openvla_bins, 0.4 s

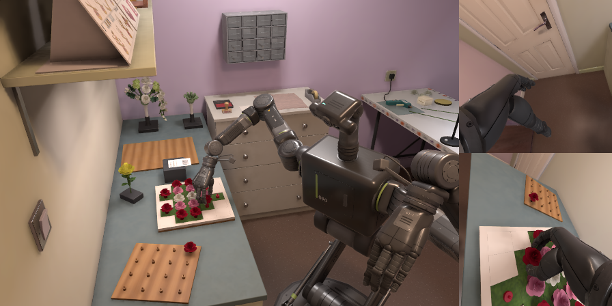R -100 198 1549, 3 88 48, -47 43 -77, 38, tips 15 20 124, 23 73 125, 6 73 125, -10 42 56, -22 42 51. L 316 231 719, 2 88 47, 74 -33 58, 96, tips 15 12 123, 21 -106 124, 4 -106 125, -13 -107 122, -28 -104 102. Base. Camera 973, -3 -88 -48

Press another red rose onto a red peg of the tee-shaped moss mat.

128 139 133 128 128 128 63 128 128 128 128 128 128 128 128 128 128 128 128 128 128 128 128 128 128 128 128 128 255 128 128 128 128 128 128 128 128 128 128 128 128 128 128 128 128 128 128
